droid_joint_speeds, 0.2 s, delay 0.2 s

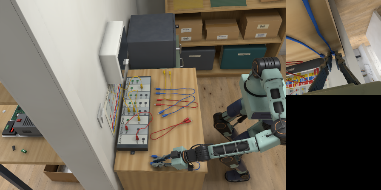R joints -94 93 -69 91 70 15 -153, 591 375 783, 81 -9 -57, 11 99 0, 12. Torso joints 330. Base. Camera 506 942 2005, 12 -65 -75, -99 -7 -10

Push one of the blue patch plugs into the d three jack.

[-0.16, -0.48, 0.20, 0.46, 0.17, -0.23, -0.08, 1.00, 0.025, 0.000, 0.000, 0.00]
